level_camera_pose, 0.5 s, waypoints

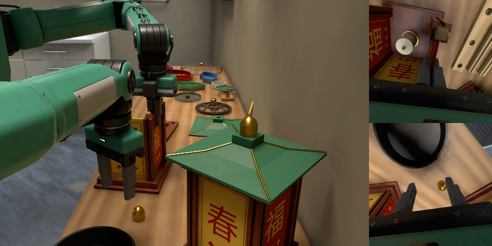R -129 342 551, 0 100 1, -78 -1 63, 56. L -78 306 808, 0 100 0, 98 0 -18, 4. Base. Camera 472, 0 36 93, 100 0 0
R468586388500600501422499563056 L481576452500600500598500482004 B500500500

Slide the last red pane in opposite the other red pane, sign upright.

L481576452500600500598500482019
